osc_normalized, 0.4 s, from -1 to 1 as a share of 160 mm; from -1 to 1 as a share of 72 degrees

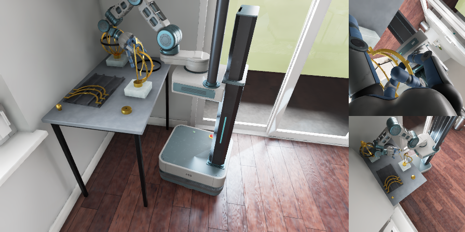R 399 24 967, -86 -7 -50, -50 -6 87, 84, tips 0 -126 136, 16 0 157, 0 -23 99, -15 0 157. Base. Camera -201 1130 1457, 26 -74 -62, -94 -34 2

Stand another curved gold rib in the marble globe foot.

[-0.007, 0.044, -0.016, 0.000, 0.000, 0.000, -0.05, 0.000, 0.000, 0.000, 0.000, 0.000, 0.000, 0.000, 0.000, 0.000, 0.000, 0.000, 0.000, 0.000, 0.000, 0.000]
